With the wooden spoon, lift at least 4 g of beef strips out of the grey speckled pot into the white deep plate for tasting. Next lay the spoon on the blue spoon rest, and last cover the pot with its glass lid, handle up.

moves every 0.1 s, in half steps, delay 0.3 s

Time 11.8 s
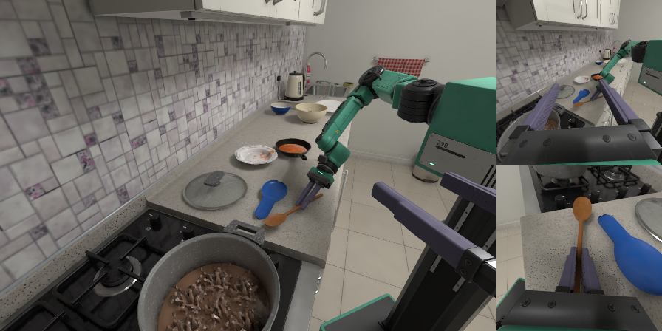C530 R541631403436554446435500576010e617545468 L544539306480507598598500520080e621568261

hold
R498476496
R495450489
R489430475502502498500
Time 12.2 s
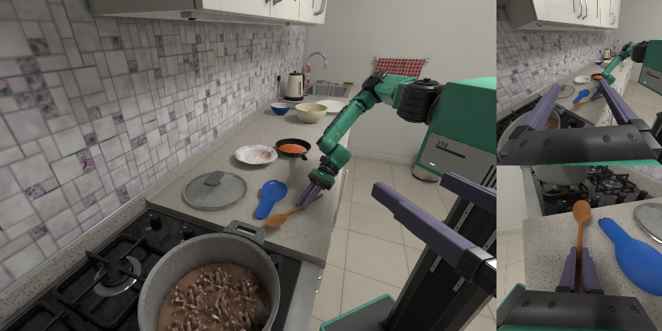C530 R541631403436553445435500576010e618546468 L544539305480507598598500520080e621568261

R484418464506502495500
R478412450509502491500e459436493
R473408439511504487500e454448489
R470406431513504487500e451476489
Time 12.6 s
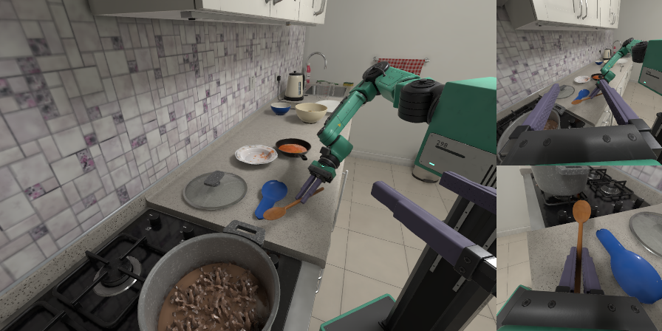C530 R538616397437557448436500577010e615535468 L544539306480507598598500520080e621568261

R470406427514504484500e439514495
R467412423514504482500
R463424420514504482500
R457442420516504480500
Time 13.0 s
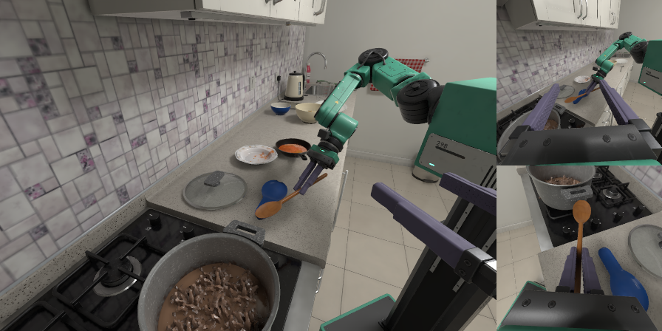C530 R531596382444571458439499579010e603530466 L544539305480507598598500520080e621568261

R455460421516506480500e353588408
R450472411516506478500e363552374
R447478401519504476500
R446484399521504475500
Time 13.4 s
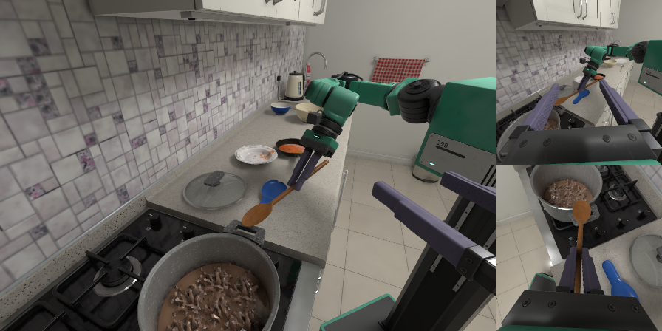C530 R521585364455583468442500581010e573549454 L544539306480507598598500520080e621568261

R447490401519504476500
R452502417519504476500
R458518434518504478500
R469530457516502480500
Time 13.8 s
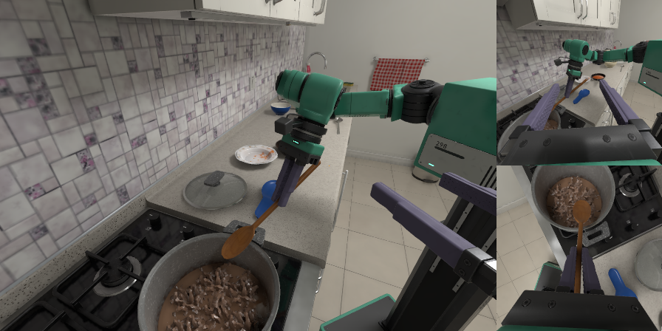C530 R511582345472594481443500582010e552550420 L544539305480507598598500520080e621568261

R478538480514502482500
R487532495509502491500
hold
R499502508500500502500
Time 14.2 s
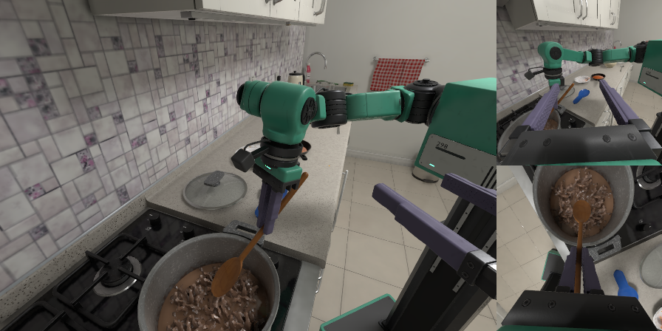C530 R504588333489599494445499583010e551545395 L544539305480507598598500520080e621569261

R501500508
hold
R500500502500500500500
R500504502
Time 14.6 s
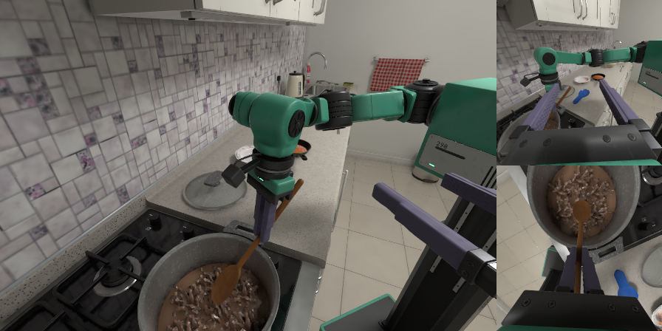C530 R503590333490599495445499583010e552545394 L544539305480507598598500520080e621569261

R498516502
R496532500498500500500
R494544499496500502500
R492548499494500505500
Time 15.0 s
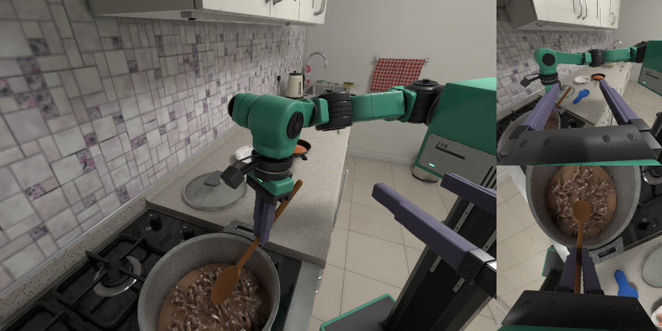C530 R503592333490599495445499583010e552546393 L544539305480507598598500520080e621568261

R492548497495500507500
R487544493493500511500
R478536486492500515500
R468530481490502515500
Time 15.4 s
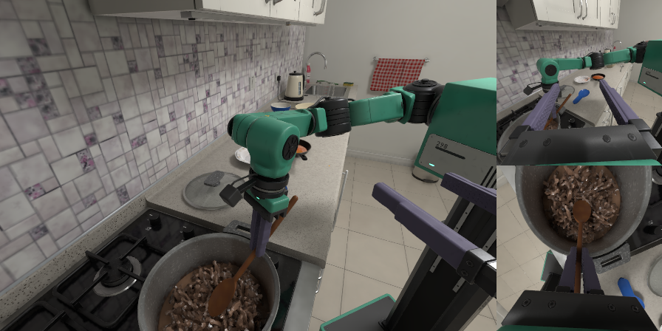C530 R500603332486599491445500583010e552551395 L544539305480507598598500520080e621568261

R463526478490500515500
R461522476490500515500
R463518478491500513500
R470512481493500511500
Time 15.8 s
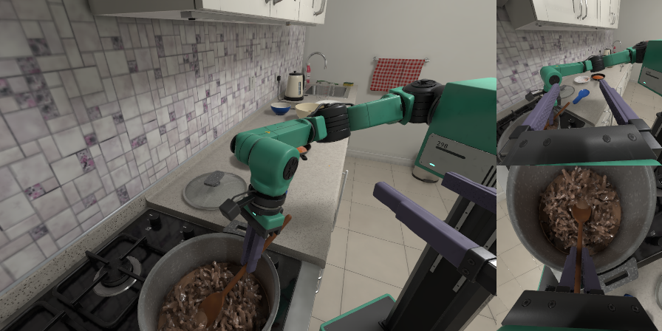C530 R493609327475595484445500583010e552555395 L544539305480507598598500520080e621568261

R480504486495500509500
R489496493495500509500
R498488500491500511500
R504482504488500517500
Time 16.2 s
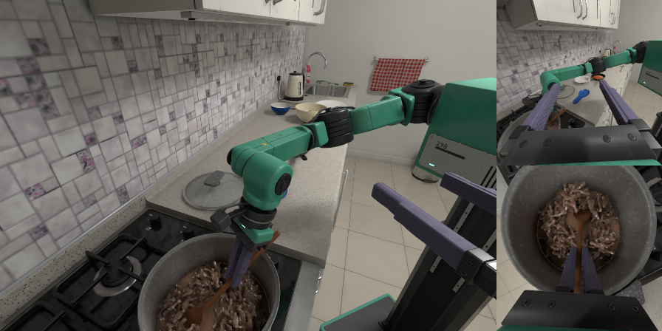C530 R487612324469593480445500583010e553556391 L544539305480507598598500520080e621568261

R509476507485500524500
R511470509481500528500
R513468509479500530500
R517470510479500530500
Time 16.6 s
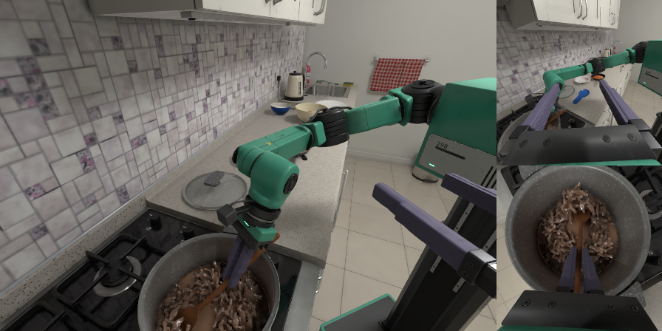C530 R488608324455585472445499584010e552558401 L544539305480507598598500520080e621568261

R519474512479500530500
R521476512479500530500
R519482512483500526500
R515486510488500519500
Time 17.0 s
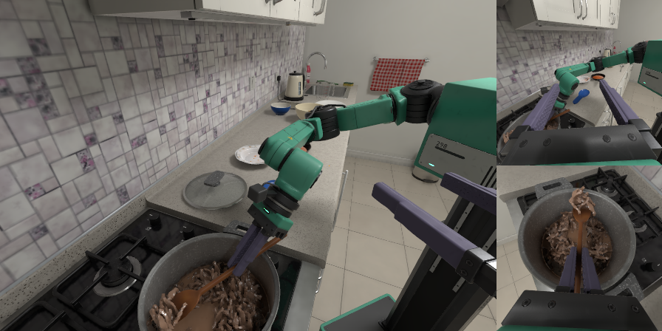C530 R490603326439569461445499584010e554561417 L544539305480507598598500520080e621568261

R509492505
R504496502498498502500
R502498500
hold
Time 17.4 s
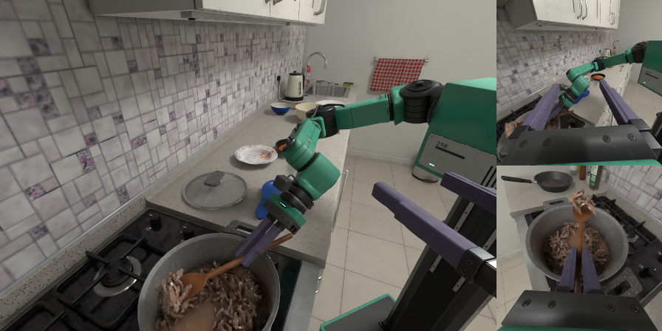C530 R493600327430556455445500584010e557563424 L544539305480507598598500520080e621568261

hold
hold
hold
hold
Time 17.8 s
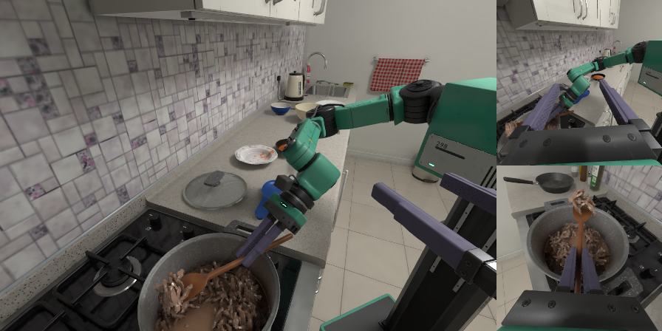C530 R493600327431556454445500583010e557563424 L544539305480507598598500520080e621568261

hold
hold
hold
hold
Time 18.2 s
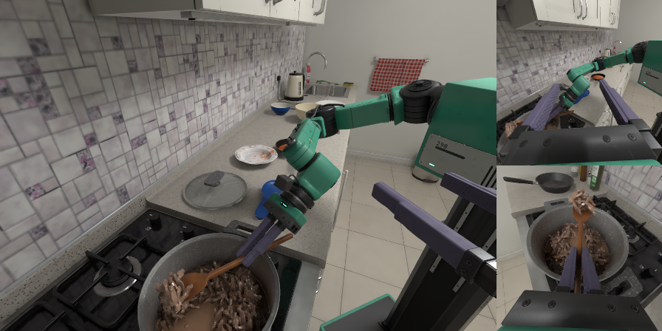C530 R493600327431556454445500583010e557563424 L544539305480507598598500520080e621568261

hold
hold
hold
hold
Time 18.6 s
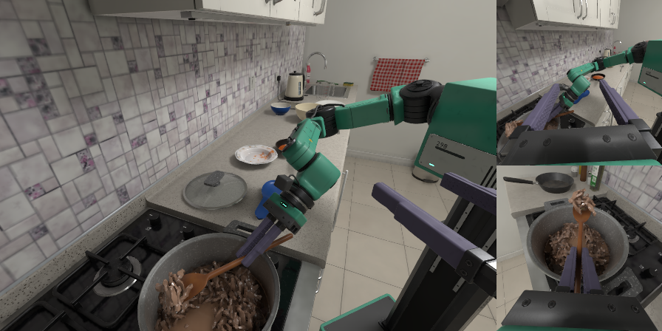C530 R493600327431556454445500583010e557563424 L544539305480507598598500520080e621568261

hold
hold
hold
hold
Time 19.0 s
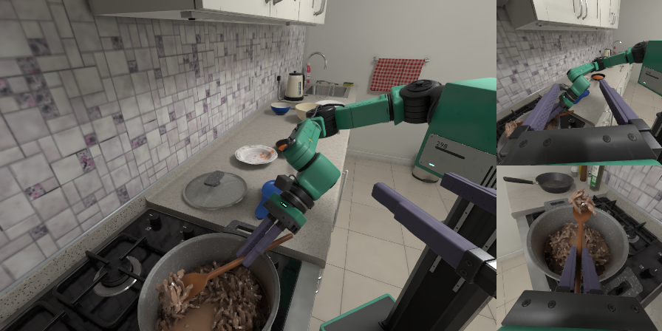C530 R493600327431556454445500583010e557563424 L544539305480507598598500520080e621568261

hold
hold
hold
hold
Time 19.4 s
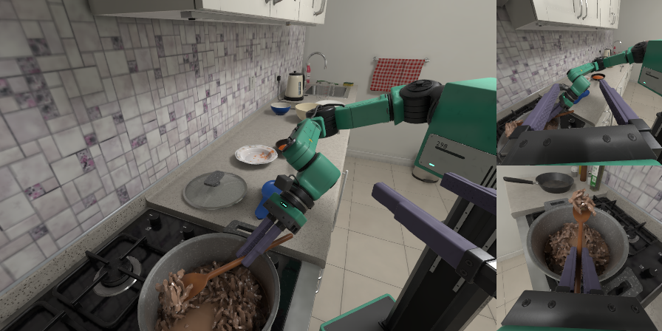C530 R493600327431556454445500583010e557563424 L544539305480507598598500520080e621568261

hold
hold
hold
R501496508500502502500
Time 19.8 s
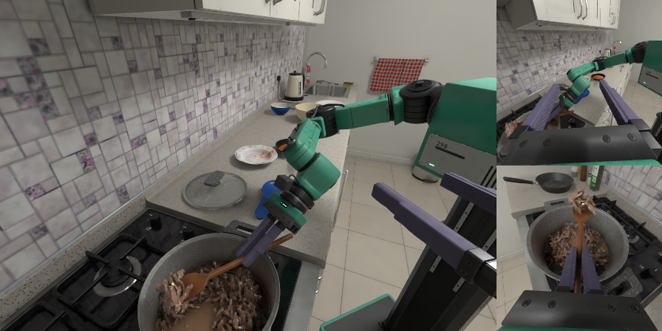C530 R493600327431556454445500583010e557563424 L544539305480507598598500520080e621568261

R502494518500504502500
R501490526498506502500
R502488532498508502500
R501488548498512502500
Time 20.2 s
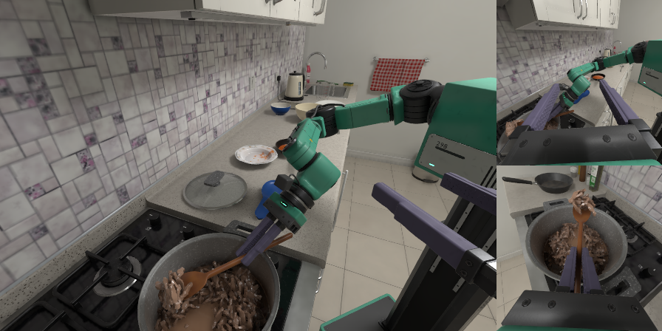C530 R493600329430555456446499584010e557563425 L544539305480507598598500520080e621568261

R499488563498518502500
R500486576498522504500
R502484586500524504500
R502488592500524502500
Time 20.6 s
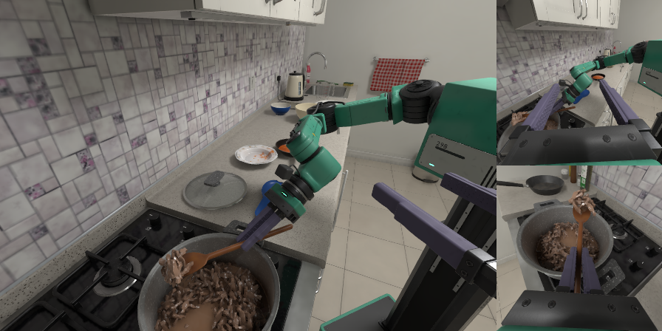C530 R493597341424553463456500590010e559562432 L544539305480507598598500520080e621568261

R502490592500526502500
R504494594500528502500
R506496594500528502500
R508500594500528502500
